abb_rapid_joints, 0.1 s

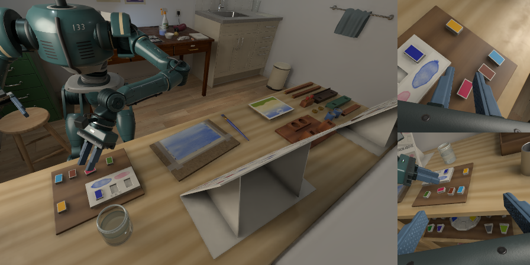R joints 7 32 -6 139 -134 65 10, 441 -141 142, 73 57 -38, 56 -82 -14, 110. L joints 72 41 -77 96 -110 52 11, 577 91 64, 46 -46 -75, -70 -71 0, 28. Torso joints 312. Base. Camera 1005 303 531, -72 23 -65, 24 97 7
T_ROB_R: MoveAbsJ [7.2,32.1,-6.1,139.3,-134.0,65.4,9.6], vmax, fine, tool0;
T_ROB_R: g_MoveTo 110.0;
T_ROB_L: MoveAbsJ [72.1,40.9,-77.3,96.2,-110.5,51.7,11.1], vmax, fine, tool0;
T_ROB_L: g_MoveTo 27.9;
Set_torso [311.8];
Set_base [0.0,0.0,0.0];

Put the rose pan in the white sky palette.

T_ROB_L: MoveAbsJ [71.7,41.1,-76.6,93.5,-100.5,51.2,-4.4], vmax, fine, tool0;
Set_base [0.1,-0.1,0.0];
